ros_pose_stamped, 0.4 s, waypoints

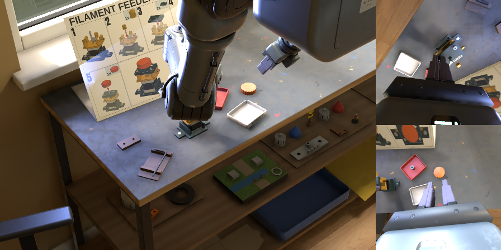R 389 -216 125, 54 5 -84, 9 -100 0, 22. L 406 -1 90, 0 0 -100, 81 59 0, 7. Base. Camera -629 799 1148, 61 -44 -66, -60 -80 -2
right_pose: {position: {x: 0.3893, y: -0.2157, z: 0.1254}, orientation: {x: -0.959, y: -0.041, z: -0.281, w: 0.012}}
right_gripper: {position: 0.0217}
left_pose: {position: {x: 0.4063, y: -0.0012, z: 0.0900}, orientation: {x: 0.455, y: 0.891, z: -0.003, w: 0.000}}
left_gripper: {position: 0.0067}
base: {forward: 0.0000, left: 0.0000, turn_left: 0.000}

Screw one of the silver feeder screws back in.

right_pose: {position: {x: 0.3892, y: -0.2155, z: 0.1252}, orientation: {x: -0.959, y: -0.041, z: -0.281, w: 0.012}}
left_pose: {position: {x: 0.4063, y: -0.0004, z: 0.0909}, orientation: {x: 0.803, y: 0.597, z: 0.002, w: 0.002}}
left_gripper: {position: 0.0001}
base: {forward: -0.0001, left: 0.0002, turn_left: 0.000}
